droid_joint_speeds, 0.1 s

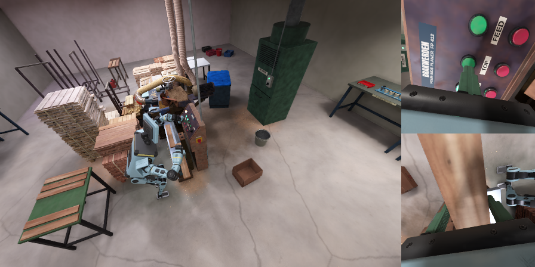R joints 127 44 -78 112 99 -103 -22, 469 -197 179, 0 -1 -100, -100 -1 0, 76. L joints 121 56 -68 99 -121 73 -46, 677 336 268, 77 0 -64, -64 -2 -77, 0. Torso joints 315. Base. Camera 483 -1296 1660, 16 68 -71, 95 -30 -8

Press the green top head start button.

[0.00, 0.01, 0.00, 0.01, 0.00, 0.00, 0.00, 0.40, -0.08, -0.12, -0.04, -0.20, -0.09, -0.12, -0.04, 0.99, 0.000, 0.000, 0.000, 0.00]
